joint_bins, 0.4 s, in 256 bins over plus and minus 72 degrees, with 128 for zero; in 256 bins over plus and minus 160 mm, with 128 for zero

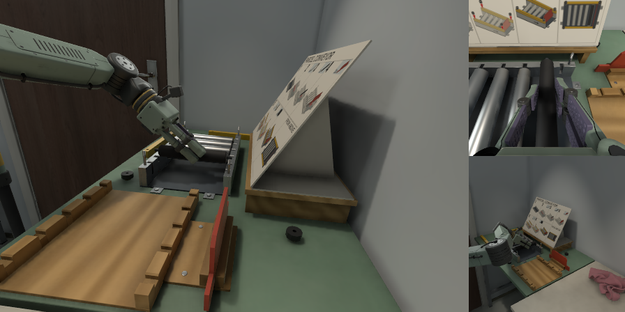R joints 53 106 -89 127 -126 70 85, 784 85 73, 75 3 -66, 3 -100 -1, 29. Torso joints 571. Base. Camera 932 -431 268, -10 93 -36, 99 13 7

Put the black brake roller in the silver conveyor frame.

128 128 127 129 126 129 129 39 128 128 128 128
